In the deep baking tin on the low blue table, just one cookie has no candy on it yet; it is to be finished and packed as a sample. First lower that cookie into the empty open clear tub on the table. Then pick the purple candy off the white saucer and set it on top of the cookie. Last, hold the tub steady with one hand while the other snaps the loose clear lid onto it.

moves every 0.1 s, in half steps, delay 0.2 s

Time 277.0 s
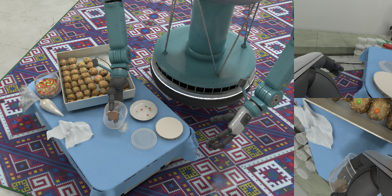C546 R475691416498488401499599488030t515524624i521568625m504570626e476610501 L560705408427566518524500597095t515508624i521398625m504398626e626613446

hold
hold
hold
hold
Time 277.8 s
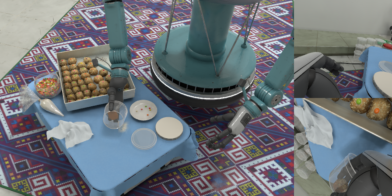C546 R475691416498488401499599488030t515524624i521568625m504570626e476610501 L560705408427566518524500597095t515508624i521398625m504398626e626613446

hold
hold
hold
hold
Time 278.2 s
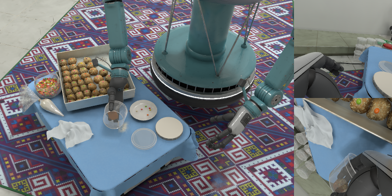C546 R475691416498488401499599488030t515524624i521568625m504570626e476610501 L560705408427566518524500597095t515508624i521398625m504398626e626613446

Rt499505499
hold
hold
Rt500505499
hold
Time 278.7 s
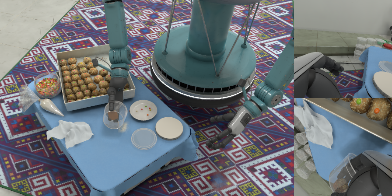C546 R475691416498488401499599488030t515524624i521568625m504570626e476610501 L560705408427566518524500597095t515508624i521398625m504398626e626613446

hold
hold
Rt501505499
hold
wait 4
